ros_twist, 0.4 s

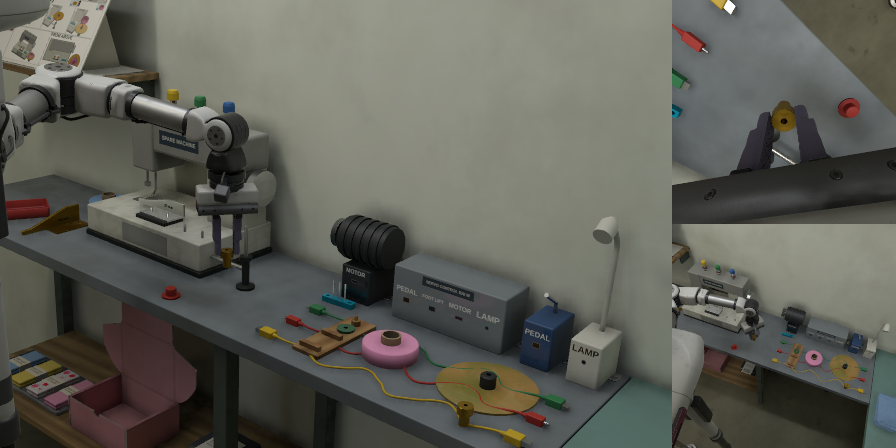R 613 -248 124, 0 -1 -100, -63 77 -1, 23. Base. Camera -691 -1049 708, 86 38 -33, 42 -91 5

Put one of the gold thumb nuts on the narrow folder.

twist: {linear: {x: 0.123, y: 0.215, z: 0.078}, angular: {x: 0.00, y: -0.01, z: -0.64}}
gripper: {position: 0.000}
cmd_vel: {linear: {x: 0.000, y: 0.000}, angular: {z: 0.000}}
